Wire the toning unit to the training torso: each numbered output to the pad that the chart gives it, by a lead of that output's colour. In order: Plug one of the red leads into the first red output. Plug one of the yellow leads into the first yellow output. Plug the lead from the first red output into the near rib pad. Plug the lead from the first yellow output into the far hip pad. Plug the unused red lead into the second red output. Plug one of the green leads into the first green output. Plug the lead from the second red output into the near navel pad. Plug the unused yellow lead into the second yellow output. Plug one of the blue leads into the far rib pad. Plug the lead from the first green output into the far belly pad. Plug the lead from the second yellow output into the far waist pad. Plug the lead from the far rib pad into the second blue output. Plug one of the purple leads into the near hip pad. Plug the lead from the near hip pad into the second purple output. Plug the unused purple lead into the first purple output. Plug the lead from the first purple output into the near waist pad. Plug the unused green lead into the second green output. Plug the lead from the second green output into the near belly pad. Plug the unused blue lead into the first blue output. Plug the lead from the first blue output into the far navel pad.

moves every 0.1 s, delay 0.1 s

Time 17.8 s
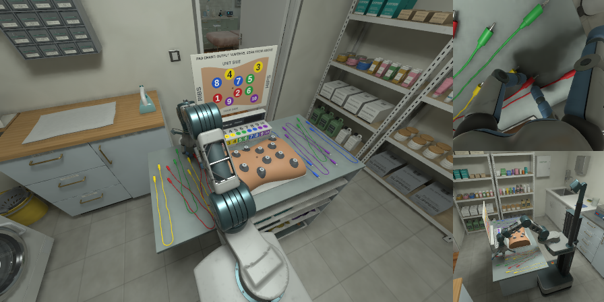C545 R454666410500600500587500549019t500481658i624500638m500519658r376500638e482570351

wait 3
R500501499
hold
R500500500
hold
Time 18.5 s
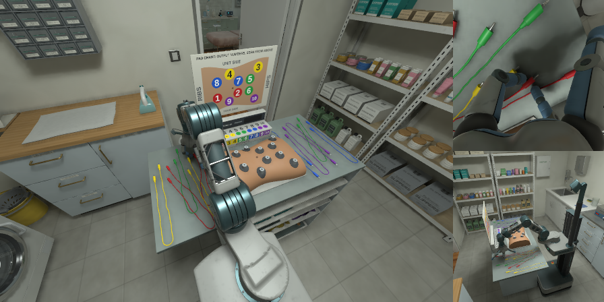C545 R454666410500600500587500549019t500481658i624500638m500519658r376500638e482570351

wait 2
R500501500
hold
R500501500
R500502500
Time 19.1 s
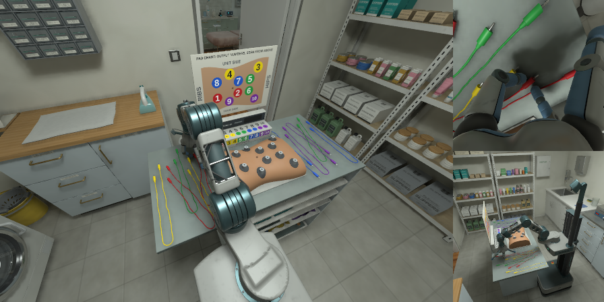C545 R454666410500600500587500549019t500481658i624500638m500519658r376500638e482570352

hold
R500502500
hold
R500502499
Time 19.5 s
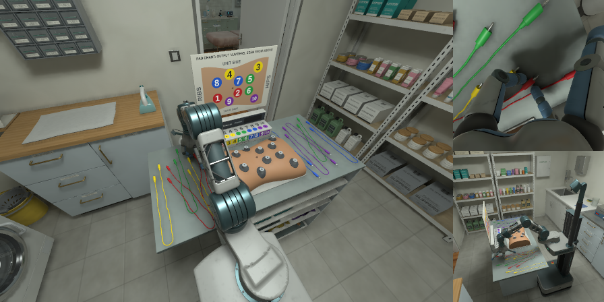C545 R454667410500600500587500549019t500481658i624500638m500519658r376500638e482570352

R500502500
R500500500
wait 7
R500501500
hold
hold
Rt500505500m500495500
R500502500
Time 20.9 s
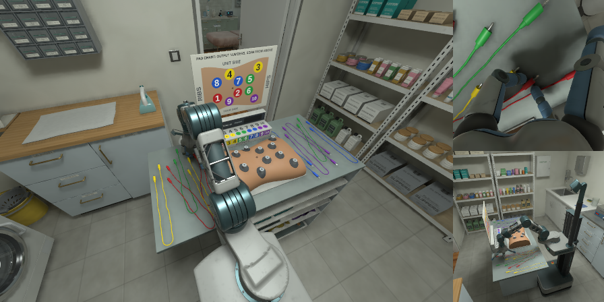C545 R454667410500600500587500549019t500481658i624500638m500519658r376500638e482570352

Rt500506500m500495500
Rt500505500m500495500
Rt500505500m500495500
Rt500502499m500498499
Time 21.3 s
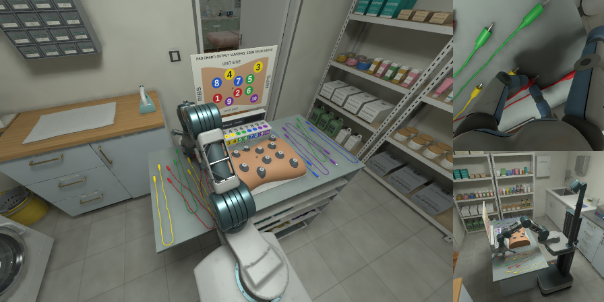C545 R454667410500600500587500549007t500488658i624500638m500514658r376500638e482570352

Rt500503498i498500502m500495497r502500502
Ri496500504r504500504
Ri495500504r505500504
R500498499i496500504r504500504
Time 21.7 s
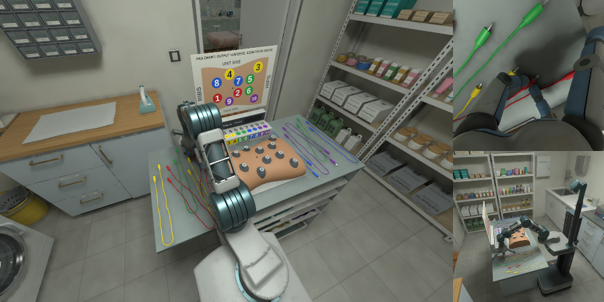C545 R454667410500600500587500549006t500488658i621500641m500514658r379500641e482570352

R500494499
R497488496500497500500i496500503r504500503
R492484490500493500500i498500502r502500502
R482489476500483500500
